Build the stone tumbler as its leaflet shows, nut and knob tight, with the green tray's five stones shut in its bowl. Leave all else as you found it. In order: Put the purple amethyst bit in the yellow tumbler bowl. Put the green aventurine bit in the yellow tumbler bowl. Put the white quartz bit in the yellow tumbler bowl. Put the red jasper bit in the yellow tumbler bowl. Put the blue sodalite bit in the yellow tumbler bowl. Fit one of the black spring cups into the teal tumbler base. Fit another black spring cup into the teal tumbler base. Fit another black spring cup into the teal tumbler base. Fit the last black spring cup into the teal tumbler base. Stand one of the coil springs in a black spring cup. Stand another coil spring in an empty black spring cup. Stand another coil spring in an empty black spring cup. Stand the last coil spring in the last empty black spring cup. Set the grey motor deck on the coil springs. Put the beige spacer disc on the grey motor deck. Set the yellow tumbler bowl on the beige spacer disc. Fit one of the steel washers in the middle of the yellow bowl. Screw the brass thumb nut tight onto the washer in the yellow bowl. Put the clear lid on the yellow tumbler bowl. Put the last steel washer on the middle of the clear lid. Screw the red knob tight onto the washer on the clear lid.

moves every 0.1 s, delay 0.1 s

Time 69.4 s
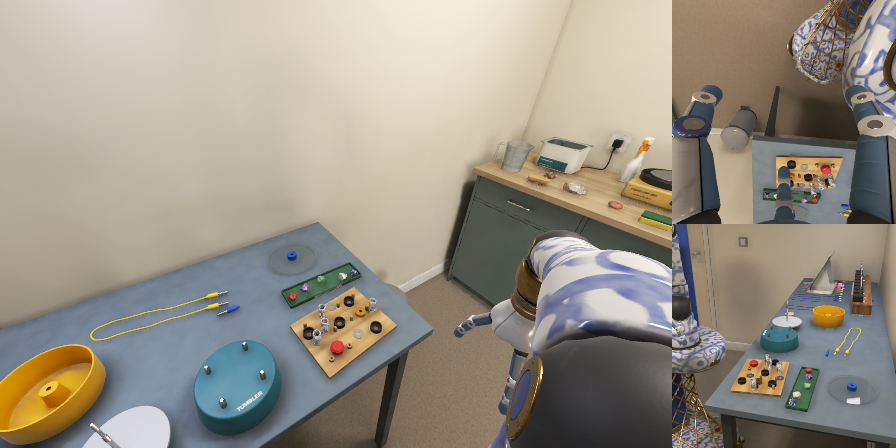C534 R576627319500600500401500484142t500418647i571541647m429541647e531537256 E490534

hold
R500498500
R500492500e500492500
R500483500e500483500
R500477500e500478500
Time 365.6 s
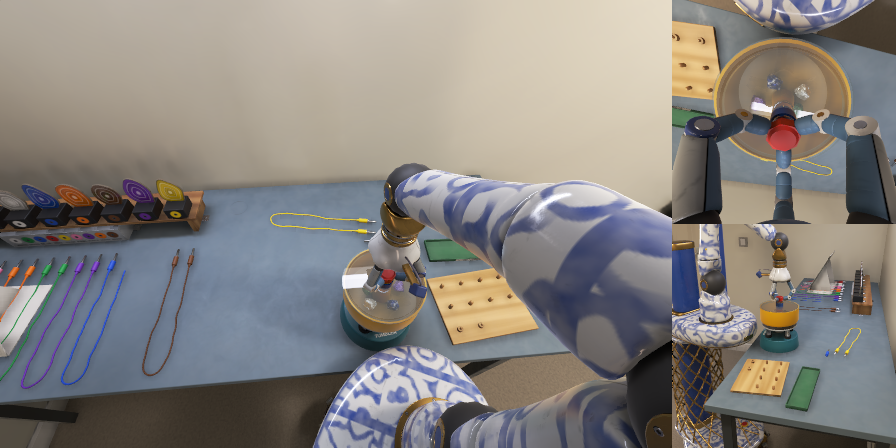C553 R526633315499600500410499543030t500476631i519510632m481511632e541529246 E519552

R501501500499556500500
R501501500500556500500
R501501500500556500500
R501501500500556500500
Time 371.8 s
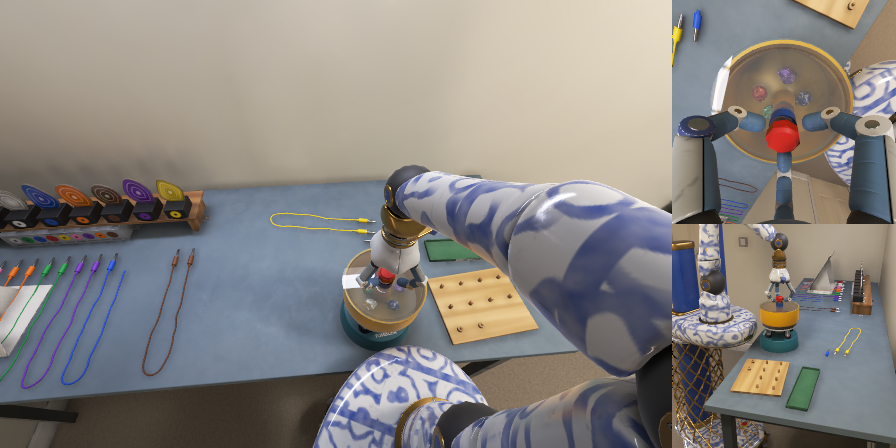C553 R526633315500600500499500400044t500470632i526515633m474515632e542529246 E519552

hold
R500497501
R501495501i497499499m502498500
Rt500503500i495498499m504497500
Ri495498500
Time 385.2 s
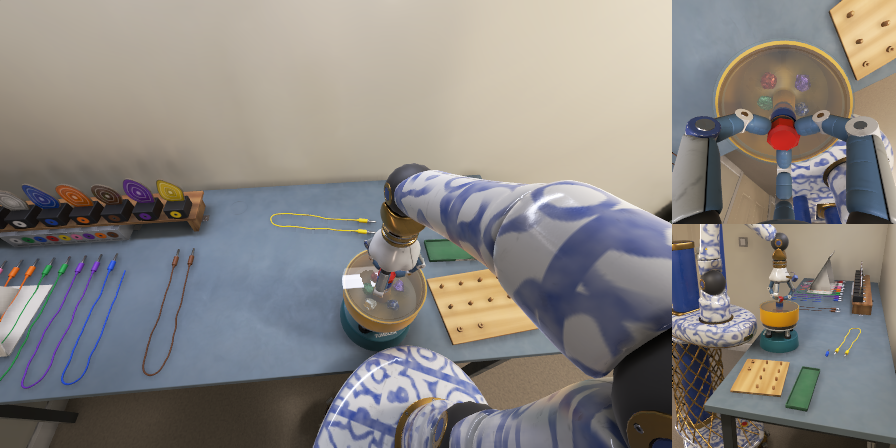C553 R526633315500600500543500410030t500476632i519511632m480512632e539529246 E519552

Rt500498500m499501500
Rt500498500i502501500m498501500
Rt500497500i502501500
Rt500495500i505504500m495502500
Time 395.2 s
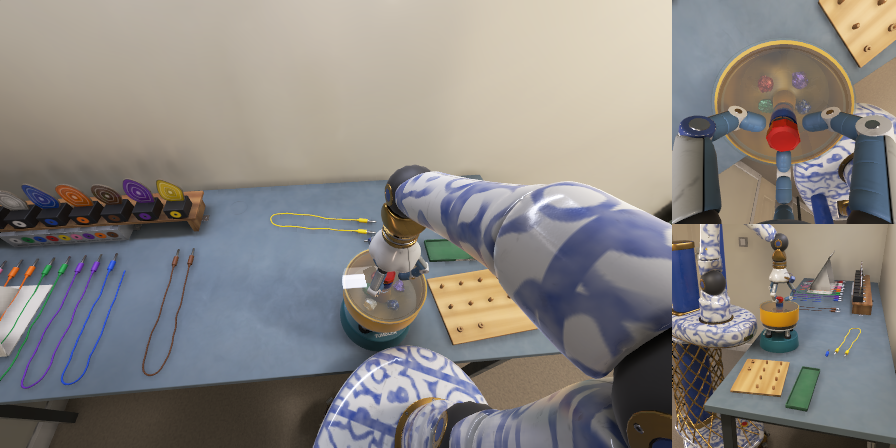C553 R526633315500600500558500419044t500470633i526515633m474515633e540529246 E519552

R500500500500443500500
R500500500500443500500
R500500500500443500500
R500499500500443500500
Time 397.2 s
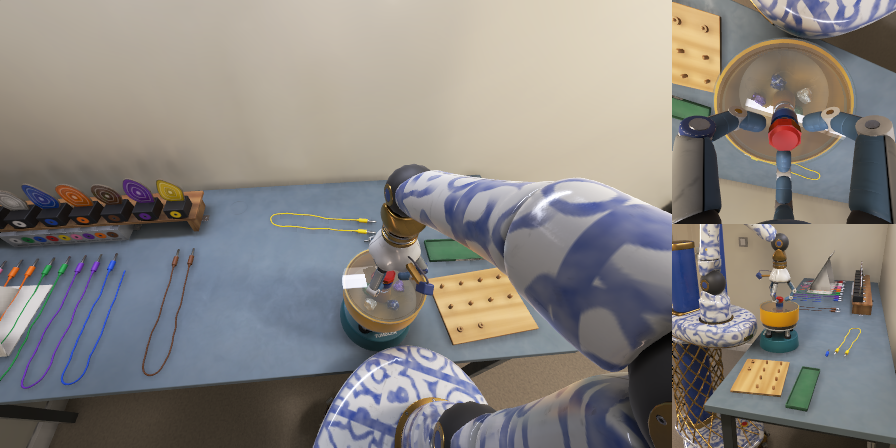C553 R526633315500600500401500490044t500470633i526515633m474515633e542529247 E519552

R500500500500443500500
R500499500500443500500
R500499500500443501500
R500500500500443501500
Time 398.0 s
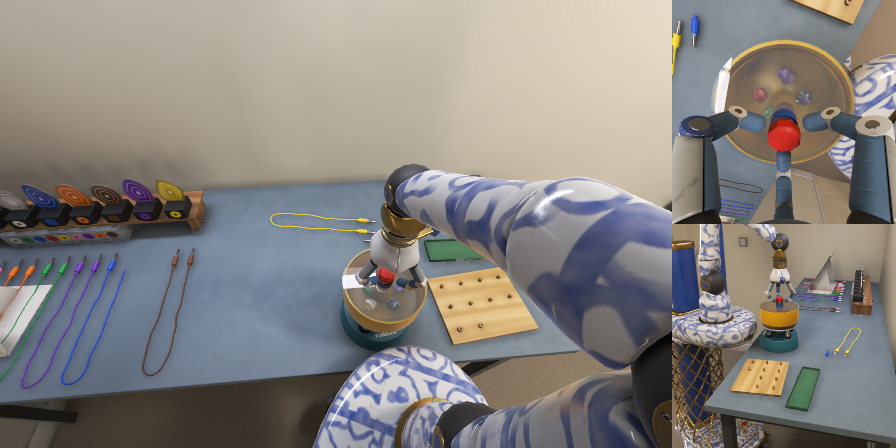C553 R526633315500600499498499400044t500470633i526515633m474515633e542529247 E519552

hold
R500499500
R501498499t500504500i497498500m503499500
R501498499t500506500i495497500m505498500
hold
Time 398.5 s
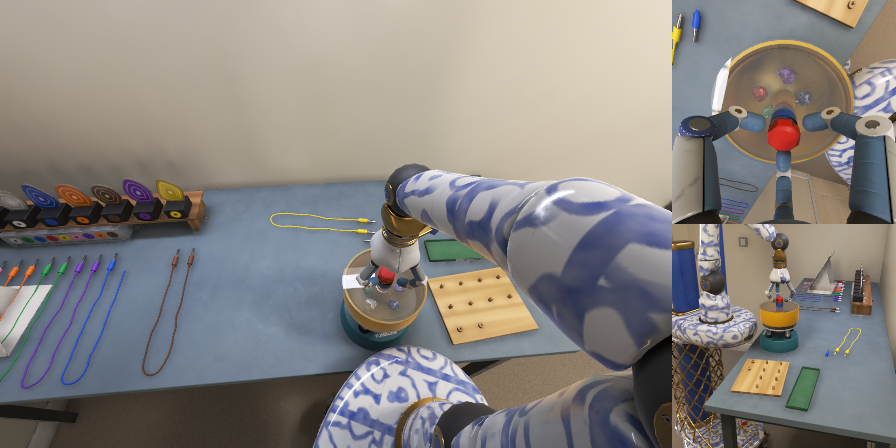C553 R527633315500600499498499400042t500472632i525515633m475514633e542529246 E519552

Rt500504500i495497500m505497500
Rt500498500i495497500m505497500
Ri495497500m500499500
R500500500i495497500
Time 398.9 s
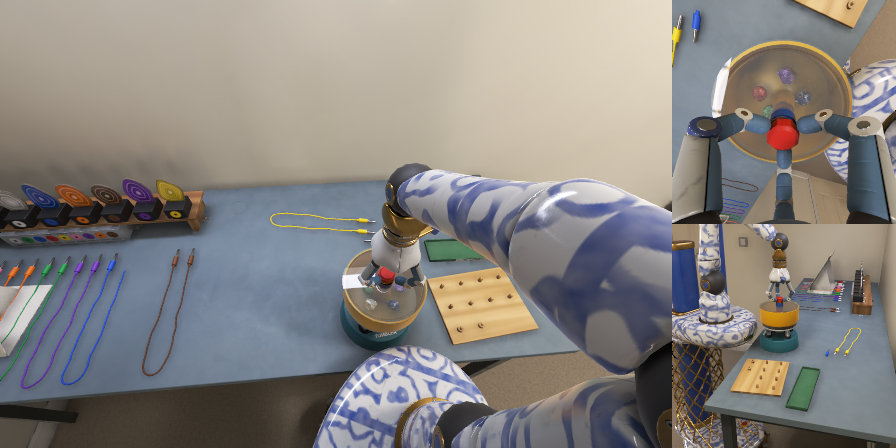C553 R527633315500600499498499400032t500474633i520511633m479512634e542529246 E519552

Rt500504498i495497496m506496496
Rt500512495i486492490m516491490
Rt500518490i478488481m524486481
Rt500519489i475486478m526485478
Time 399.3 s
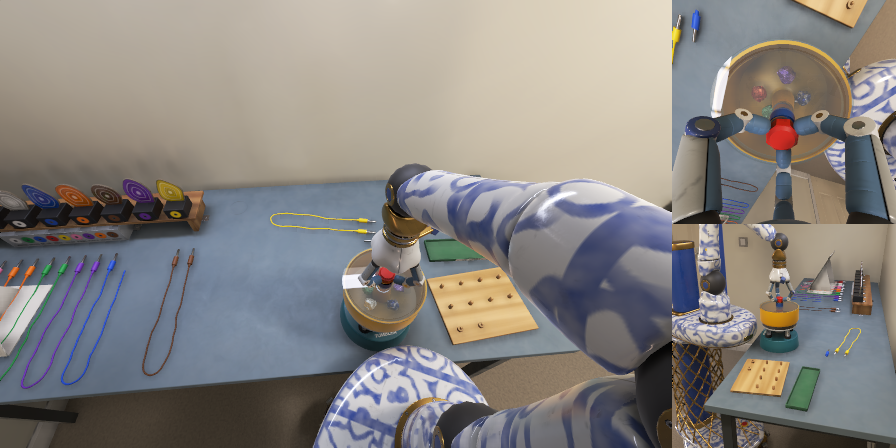C553 R527633315500600500497500400029t500476632i518510632m480511632e542529246 E519552

R500500500t500515491i479488483m522487483
R500501500500503500500t500513493i482490486m520489486
R500502500500522500500
R500502500500543500500t500514492i480489485m520488485
R500502500500554500500t500515491i478488482m522487483
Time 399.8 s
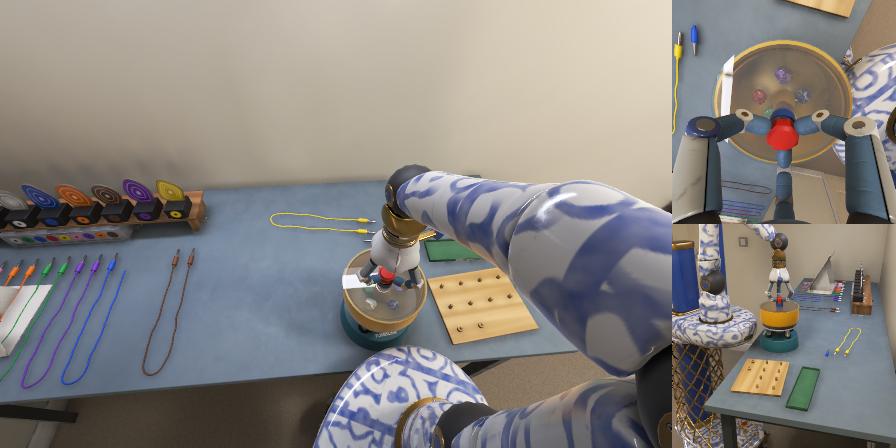C553 R527633315500600500467500406029t500476632i519510632m481512632e542529246 E519552

R500502501499555500500t500517489i476487479m524485480
R500502501499556500500t500518488i475486478m525485478
R501502501500556500500
R501502501500556500500i474486478
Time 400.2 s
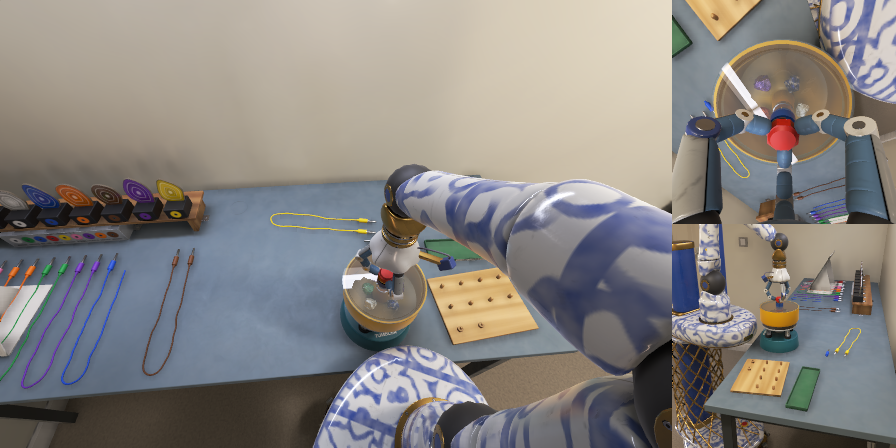C553 R526633315500600500409500459029t500477631i519510632m481512632e542529246 E519552

R501502501500556500500
R501502501500557500500
R501502501500557500500
R502502501500556500500
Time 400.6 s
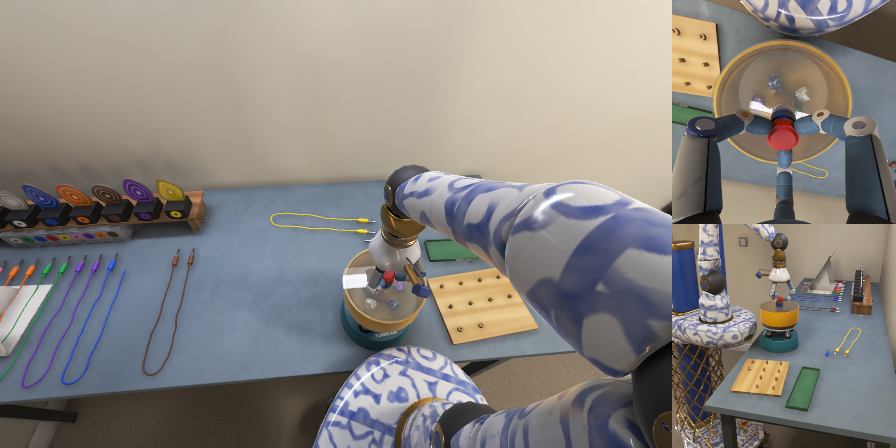C553 R526633315500600500407500538029t500477632i519510632m481512632e542529246 E519552

R502502500500556500500
R502502500500556500500
R502502500500557500500i474487479m525484479
R502502500500557500500e496500501
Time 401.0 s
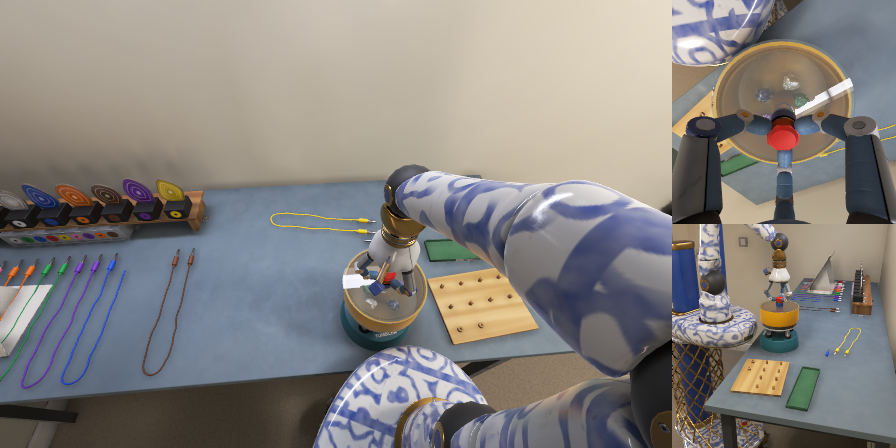C553 R526633315500600500464500593029t500477631i519510632m481512632e542529246 E519552

R502502500500556500500
R502502499499556500500
R502502499499552500500
R502502499500534499500
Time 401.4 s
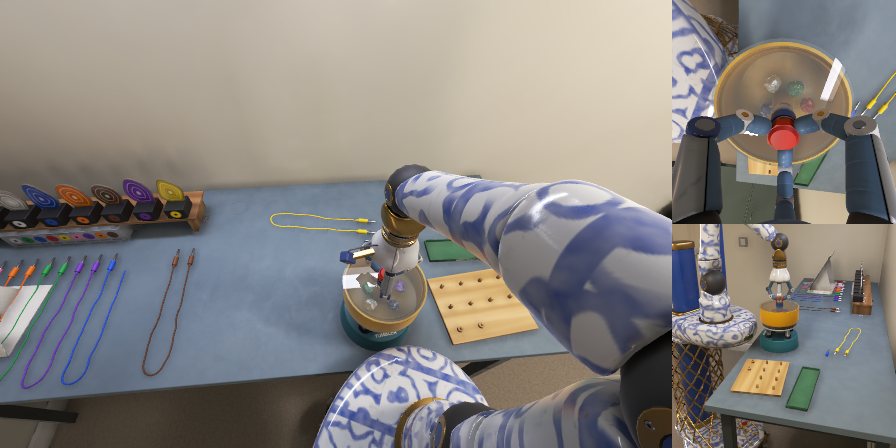C553 R526633315499600500541501591029t500476632i520509632m482512632e540529246 E519552

R501502499500514499500
hold
Ri472489478
R501502499500504500500
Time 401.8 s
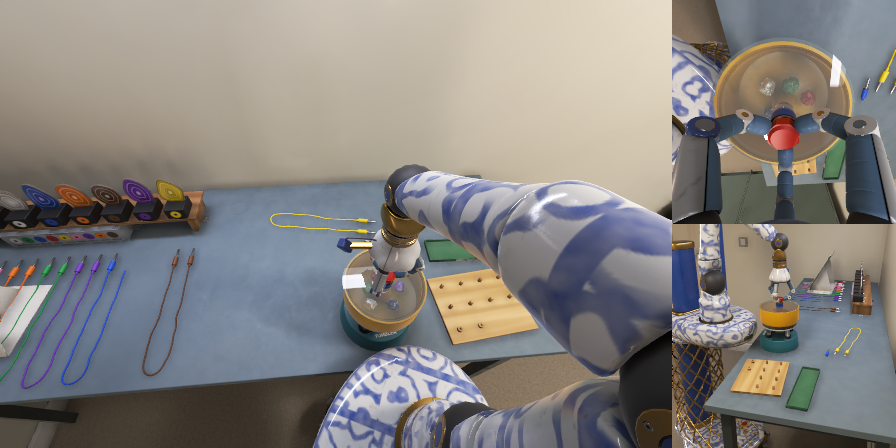C553 R526633315500600500551500586029t500477632i520509632m482512632e540529246 E519552

R501502499499521500500
R501502499499539500500
R501502499499548499500
R501502499500547499500
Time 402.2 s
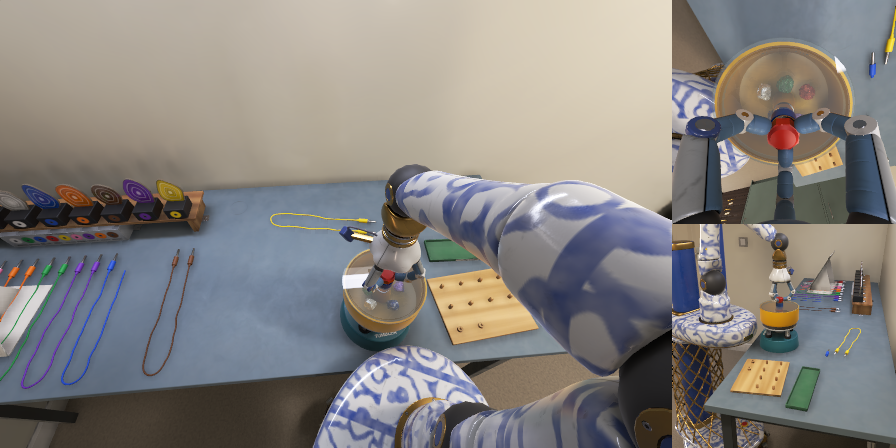C553 R526633315500600500584500555029t500477632i521508632m483513632e540529246 E519552

R501502499500531500500i471491478m522482479
Ri469494477
R500502499499503500500i469496478m520479479
hold
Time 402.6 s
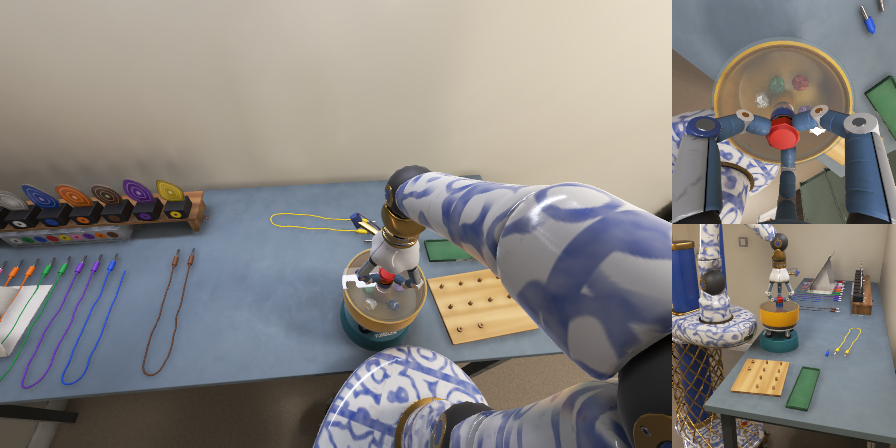C553 R526633315500600500595500531029t500477631i522506632m484515632e540529246 E519552

hold
Rt500514492i474494483m518485485
Rt500505497i491498496m506493496
Rt500499500i500500501m500500501
Rt500498500i501501500m499501500
Rt500498500i501502500m497501500
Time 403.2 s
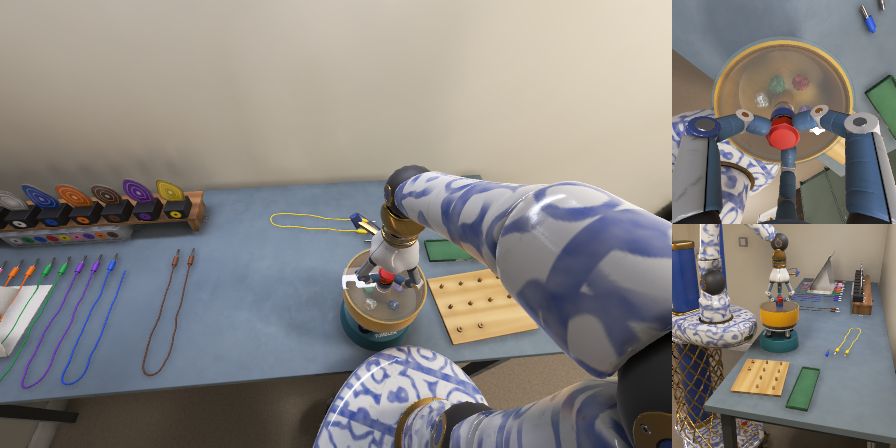C553 R526633315500600500595500531030t500476631i523505632m485516632e540529246 E519552

Rt500497500i502502500
Rt500494500i504505500m493502500
Ri505507500m492501500
Rt500497501i502508500m493499500
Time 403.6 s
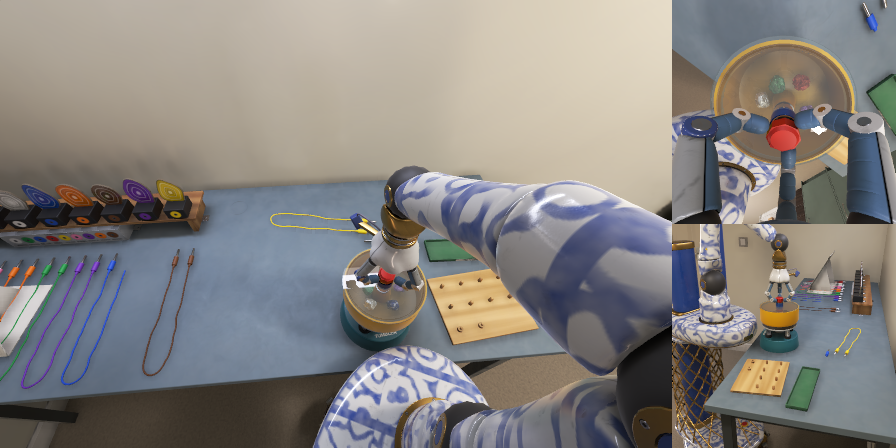C553 R526634315500600500595500530039t500471631i526508632m480517632e540529246 E519552

Ri500505500
R500499500
R500493500i499501500m499499500
R500484500
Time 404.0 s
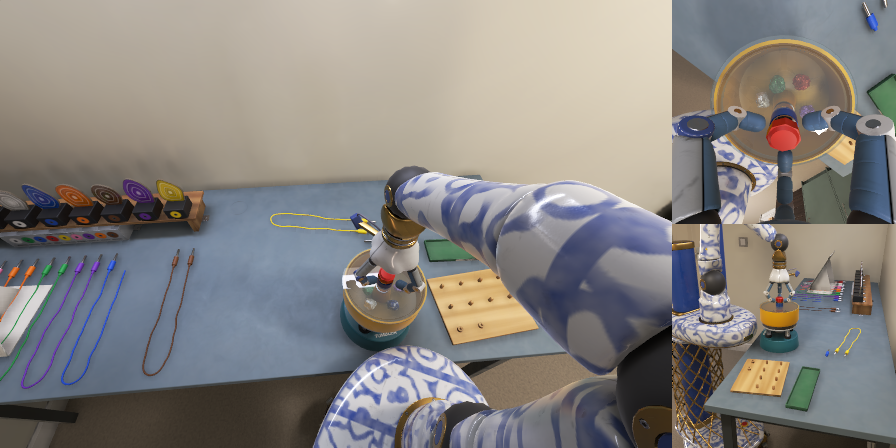C553 R526633315500600500595500530045t500470632i527515633m475516632e540529246 E519552

R500471500
R500460499i499500500
R501455496
R502456493
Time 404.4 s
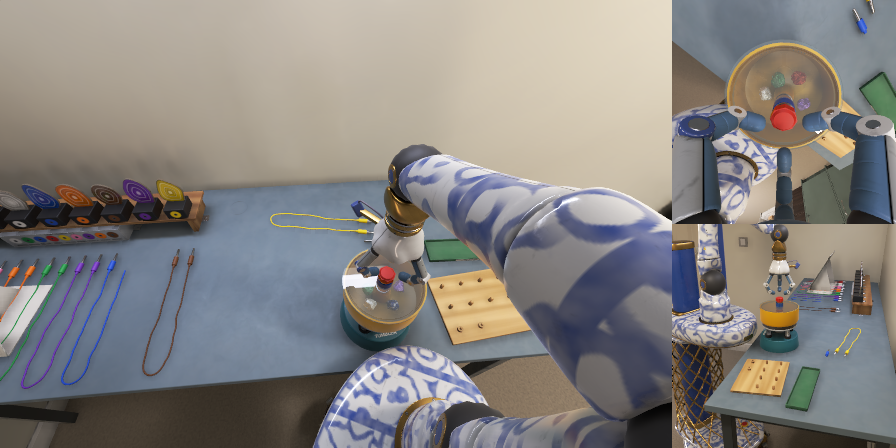C553 R526620315500600500595500530044t500470632i526515633m474515632e536529237 E519552

R502466491
R502478491
R502490494
R501497498
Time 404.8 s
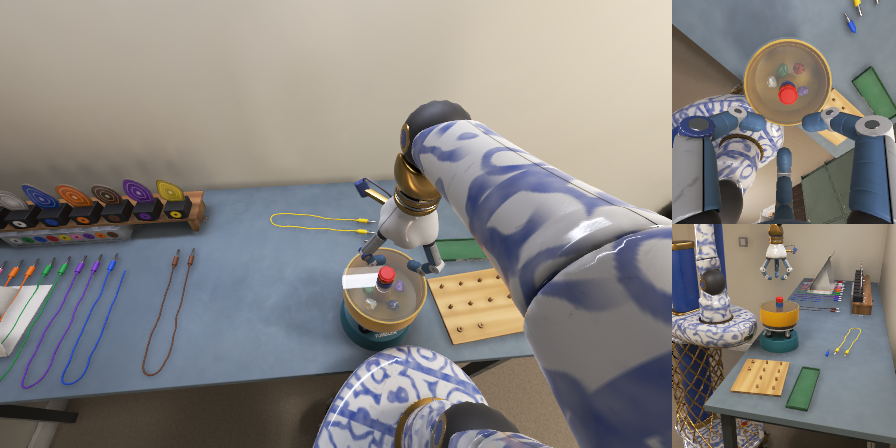C553 R527607311500600500595500530044t500470632i526515632m474515632e534530231 E519552

hold
hold
hold
hold
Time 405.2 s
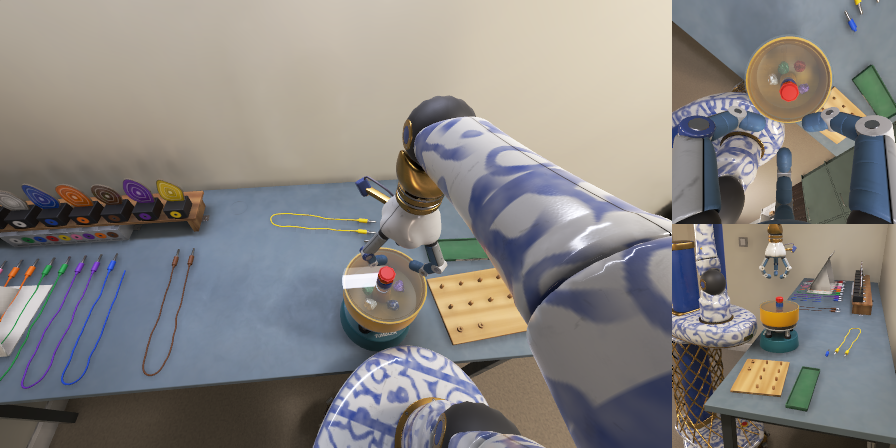C553 R527607311500600500595500530044t500470632i526515632m474515632e534530231 E519552

hold
hold
hold
hold
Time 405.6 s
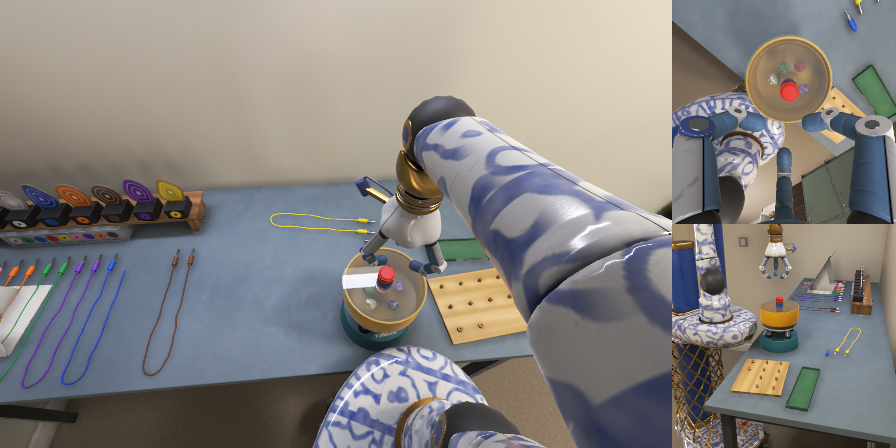C553 R527607311500600500595500530044t500470632i526515632m474515632e534530231 E519552

hold
hold
hold
hold
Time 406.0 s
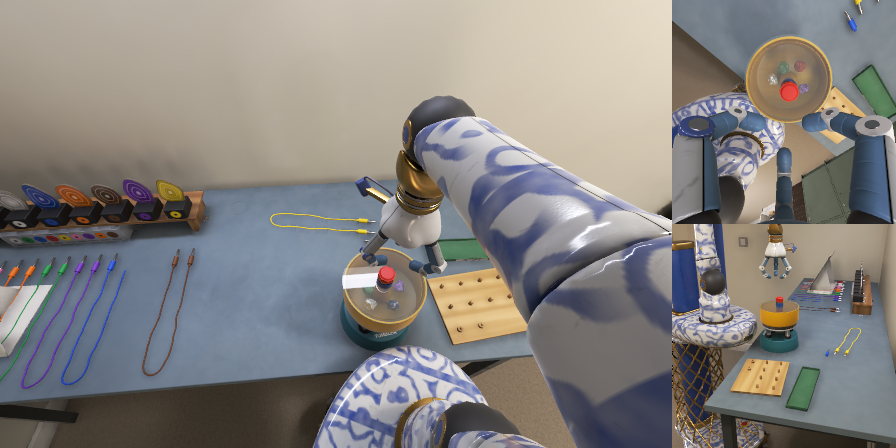C553 R527607311500600500595500530044t500470632i526515632m474515632e534530231 E519552

done
